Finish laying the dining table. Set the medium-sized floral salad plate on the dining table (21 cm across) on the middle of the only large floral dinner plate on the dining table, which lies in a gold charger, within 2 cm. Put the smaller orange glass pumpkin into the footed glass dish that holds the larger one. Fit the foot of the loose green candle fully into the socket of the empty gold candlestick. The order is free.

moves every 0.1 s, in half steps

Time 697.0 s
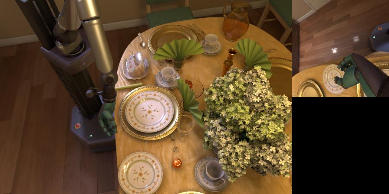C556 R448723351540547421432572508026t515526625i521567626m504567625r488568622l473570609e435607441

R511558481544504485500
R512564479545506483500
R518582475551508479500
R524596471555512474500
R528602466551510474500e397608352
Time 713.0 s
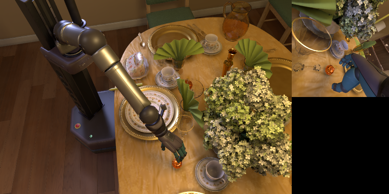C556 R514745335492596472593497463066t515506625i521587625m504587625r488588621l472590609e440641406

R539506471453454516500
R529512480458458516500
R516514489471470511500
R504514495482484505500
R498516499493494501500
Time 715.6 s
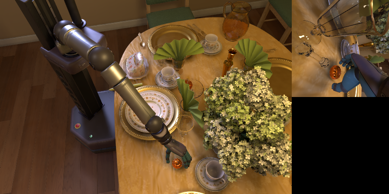C556 R519764330494585448599500488066t515506625i521587625m504587625r488588621l472590609e445660402

R499516502
hold
R497500501
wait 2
Rt500505500i500495500m500495500r500495500l500494500
hold
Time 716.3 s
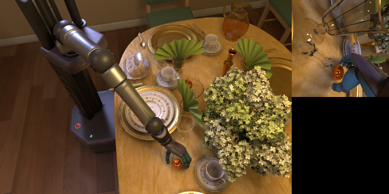C556 R519767330494585447599500488065t515507625i521586625m504586625r488587621l472588609e445662401

Rt500505500i500495500m500495500r500495500l500494500
Rt500504500i500495500m500495500r500495500l500494500
Rt500504500i500495500m500495500r500495500l500494500
Rt500504500i500495500m500495500r500495500l500494500
Rt500504500i500495500m500495500r500495500l500494500
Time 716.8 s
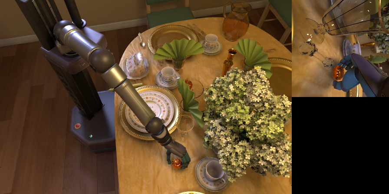C556 R519767330494585447599500488049t515514625i521578625m504578626r488578621l472577609e445662401

Rt500504500i500495500m500495500r500495500l500494500
Rt500504500i500495500m500495500r500495500l500494500
Rt500499500i499500500m500494500r500495500l500495500
Rm500494500r500495500l500495500
Rt500505499i500497499m500499499r500495500l500499500
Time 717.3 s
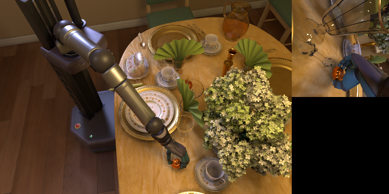C556 R519767330494585447599500488044t515514625i521575626m504571626r488570621l472569609e445662401

Rt501515498i500493499m500499499
Rt501522496i500489498m501497498
R499488502t501522496i500489498m501495498
R499472502i500487498m501493498r500499500l500499500
R499446502
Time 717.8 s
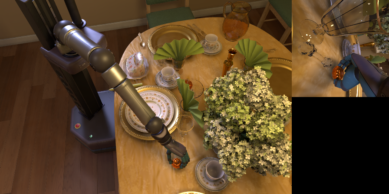C556 R519766330494585448599500488040t515518624i521574625m504572625r488567621l472569609e445660402

R498420499t502520496
R497410501m500493498
R497414501
R499438502
R497464501
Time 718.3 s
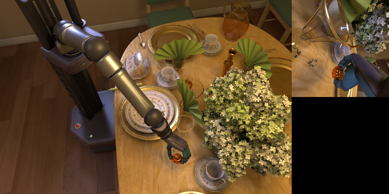C556 R519748330494585447599499488039t515518624i522574626m504572625r488566621l472568609e442647404

hold
hold
hold
R493472516
R485440535
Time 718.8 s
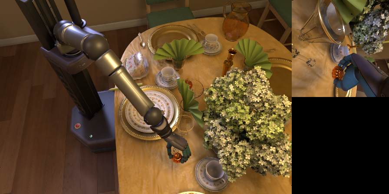C556 R518746331494585448599500488039t515518624i522574626m504572625r488566621l472568609e442645405

R475406561
R470390578
R468384591
R472384597
R475386601
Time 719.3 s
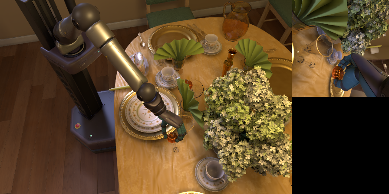C556 R513722348494585447599499488039t515518624i522574626m504572625r488566621l472568609e437620421

R478386604t503520496i498486497
R483388606
R490392611
R496398617e473446630
R504404620501500503500e473456630
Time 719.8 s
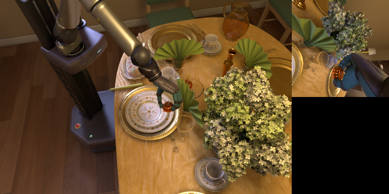C556 R510698372494585447599499488039t516518624i520574626m504571625r488566621l472568609e430602447

R515412625
R526422628499496502500
R542442632500490500500
R556466630500484500500
R571502621500478500500
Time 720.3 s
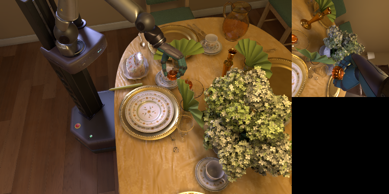C556 R518683401497585447600500493039t516518624i520574626m504571625r488566621l472568609e425597469

R583536609500472500500
R587568591500470500500t500521495
R582592571500470500500
R576612551500472500500
R568624539501476498500
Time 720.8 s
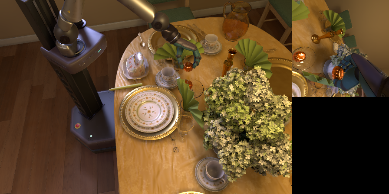C556 R538698421508584447599501515039t516518624i520574626m504571625r488566621l472568609e438605470

R556634527503478499500
R547640518501480498500
R533640510501484498500
R522632505501488498500
R510602502501492498500
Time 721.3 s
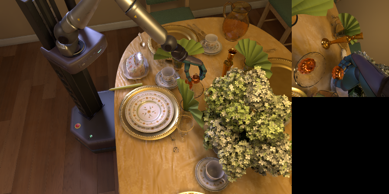C556 R548726426514585449596501528039t516518624i520574626m504571625r488566621l472568609e456621462

R501570498
R498540499
R496524498500498500500
R498512499
hold
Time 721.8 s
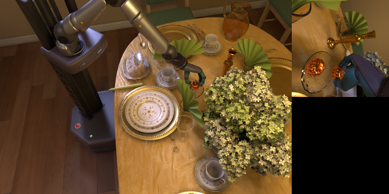C556 R549740426516585449595500531039t516518624i520574626m504571625r488566621l472568609e461627459

hold
hold
R490514498500516500500t500520496i500486497m500494499
R486532496500530500500
R487544499500530500500
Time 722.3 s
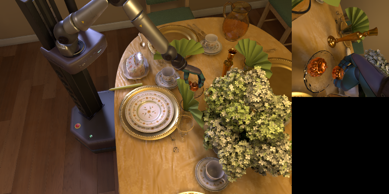C556 R548743425512585449597501523039t515518624i521574626m504572626r488566621l472568609e463630466

R492546499499520497500
R495544496499510497500
R495542496
R496532498500502500500
R497524501
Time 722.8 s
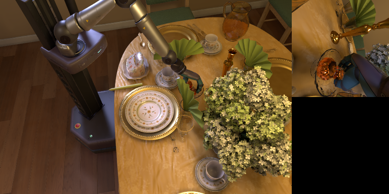C556 R547753425508585448599500514039t514518624i521574626m504572626r488566621l472568609e468639474

R497514501
hold
hold
Rt502515497i500490498m501495498
Rt501505500i500496500m500498500
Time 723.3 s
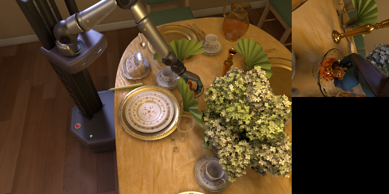C556 R547755425508585448599500514039t514518624i521574626m503572626r488566621l472568609e468641474

Rt500499500i500501500m500501500r500501500l500501500
Rt500497500i500503500m500503500r500504500l500504500
Rt500496500i500505500m500505500r500506500l500506500
Rt500493500i500508500m500511500r500514500l501512500
Rt501496500i500504500m500508500
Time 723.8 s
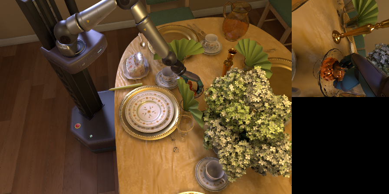C556 R547755425507585448599500514048t514514624i521578626m504576626r488571621l472573609e468641474

Rt501499500m500504500l501507500
R498494499l500505500
R498482499
R498464499m501499499
R498440499
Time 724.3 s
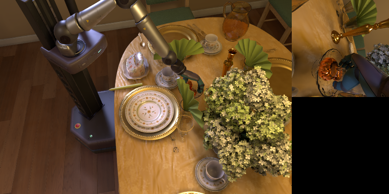C556 R547753425507585448599500514055t515512624i521582626m504582626r488581621l473584609e468639474

R497422501
R497418501
R497424501
R496450498
hold
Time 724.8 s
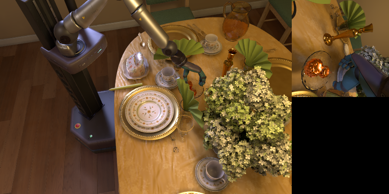C556 R547737425508585448599500514054t515512624i521582626m504581625r488581621l473584609e461628474

hold
hold
R497472501t500506500i500494500m500494500r500494500l500494500
R496444500501498498500t500503500i500499500m499500500r500495500
R490404502501496494500t501514498i500493499m500497499r500495500l500494500
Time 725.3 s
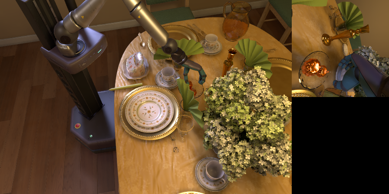C556 R547732425508585448599500514048t515515625i521578626m504578625r488577621l473579609e459625474

R477380503502492490500t500504500i500494500m500495500r500495500l500495500
R453370508505488483500t500503500i500495500m500496500r500495500l500495500
R426380513510486478500t499501501i500496500m500496501r500496500l500496500
R396418522521498478500i500497500m500496500
R375456530532516482500t500510498i500494499m500497500
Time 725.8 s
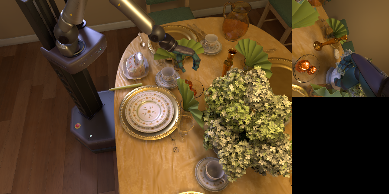C556 R536707428522586454597486520035t515522625i521571625m504573625r488571621l473573609e437604463

R369498534542536488500t500501500i500499500m500497500e413452494
R372524533546550494500m500499500e437468518
R375544530546558501500e461480539
R380554530542562503500
R382560529540566504500
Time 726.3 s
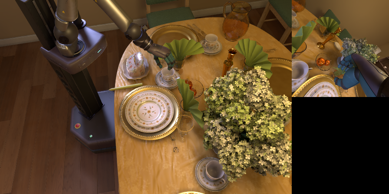C556 R510711435516595475597479484032t515524624i521570625m504571625r488571621l473573609e423597468

R385566528535568505500
R386572526531570505500
R386574524526572505500
R388578525523572503500
R389580527518574504500
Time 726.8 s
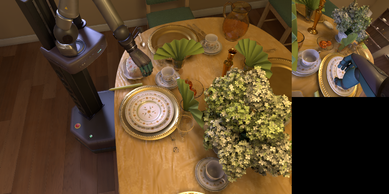C556 R482728444506600496570493429032t515523624i521570625m504571625r488571621l473573609e426599481

R392584526513574501500
R395584525509574500500
R403580522507570499500
R417572520503562497500
R444554512501542498500
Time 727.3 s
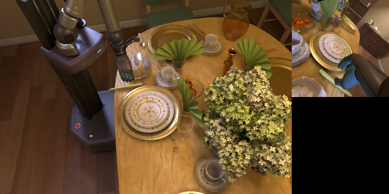C556 R462745449506600501526500404032t515523624i521570625m504571625r488571621l473573609e438610493

R469538506501522498500
R488526501
R496520500502502501500
R498512499
R498506499
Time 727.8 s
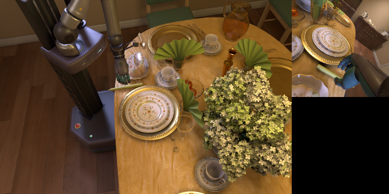C556 R457753451507600501512500401032t515523624i521570625m504571625r488571621l473573609e444616497

hold
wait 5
R499500497
hold
hold
hold
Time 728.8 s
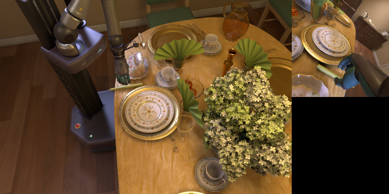C556 R457753451507600501512500401032t515523624i521570625m504571625r488571621l473573609e445617497

R494520495
R491542491
R491554491
R494552495
R495544496e535552509
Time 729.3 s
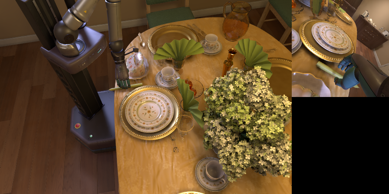C556 R456763449507600501512500401032t515523624i521570625m504571625r488571621l473573609e453626499

R496536498
R496528498
R498522499
hold
hold
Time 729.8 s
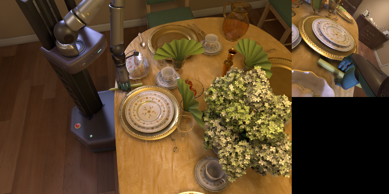C556 R456768449507600501512500401032t515523624i521570625m504571625r488571621l473573609e457633500

hold
Rt500505500i500495500m500495500r500495500l500495500
hold
Rt500505500i500495500r500495500l500495500
Rt500505500i500495500m500495500r500495500l500495500
Rt500504500i500495500r500495500l500495500
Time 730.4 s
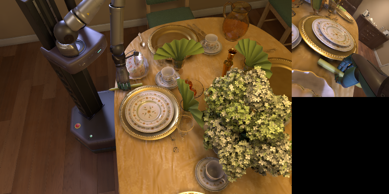C556 R456768449507600501512500401018t515530625i521563626m504564625r488564622l472566609e457633500

Rt500504500i500495500m500495500r500495500l500495500
Rt500500499m500495500r500495500l500495500
Ri500500499m500498500r500495500l500495500
Rt501508498i500496499m500500499l500496500
Rt501516496i500494498m500500499
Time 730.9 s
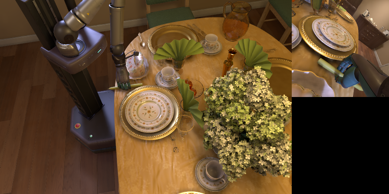C556 R456768449507600501512500401015t515531624i521561625m504561625r488558622l472558609e457633500

Rt501520494i500490497m500497498r500498499
R498490499t501518495r500497499
R498476499
R498452499t501516495
R498434499
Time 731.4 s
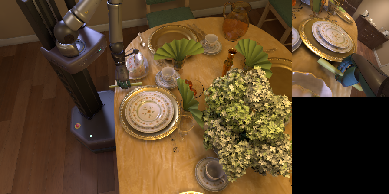C556 R456764449507600501512500401013t516533624i522561626m504561625r487559622l472558609e454629500

R498418499t500516495r501496499
R498412499
R496426500
R496446500
R496466498
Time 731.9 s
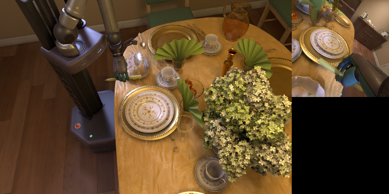C556 R455748449507600501512500401013t516532624i522561626m504561625r488558622l472558609e439611495

R498476499
R498486499
hold
hold
hold
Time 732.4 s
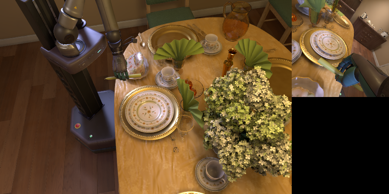C556 R456744449507600501512500401013t516532624i522561626m504561625r488558622l472558609e435608493

R507472499499500497500
R518442499498496495500
R541410501496476494500
R565396502494454493500e389434440
R588390504489438491500
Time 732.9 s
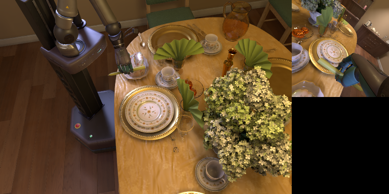C556 R465729449510599500529497404013t516532624i522561626m504560625r488558622l472558609e421597484

R598394506483432490500i499489496m500497499r500495498
R602400506478428490500
R603404504474430490500
R603408504469430491500
R604410507465432491500
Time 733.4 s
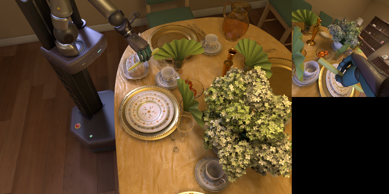C556 R489706450520597489574478437013t516532624i521560625m504560624r487557622l472558609e405591475

R604414507460434491500
R607416506458438490500
R607420506456440491500t499517495m500498500
R607424506453440492500
R607426506451442491500
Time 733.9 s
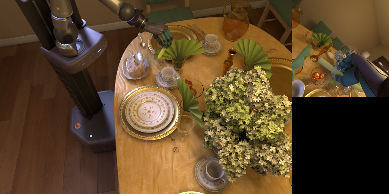C556 R514688451535588469591460489013t516532625i521560625m504560625r487557622l472558609e406591474

R607428506451444491500
R609430507449444491500
R611434506448446490500
R612438504446448489500
R615442503447448487500
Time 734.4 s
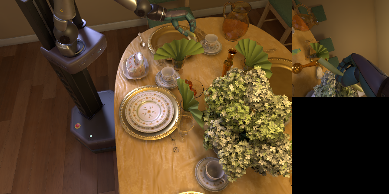C556 R540672451557569455581462544013t516532625i521560625m504560625r487557622l472558609e416594469

R616448501445450486500
R616454499446450485500
R616462499445452482500t498517494
R618470496444454477500
R617486493444456473500e594566450
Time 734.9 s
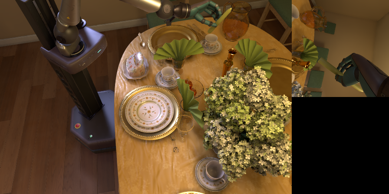C556 R569661451581539456553482583013t515532625i521560625m504560625r487557622l472558609e432602455

R613506491446458469500
R603538491449462466500
R585562490456468467500
R559564491469478475500
R532550492483488484500
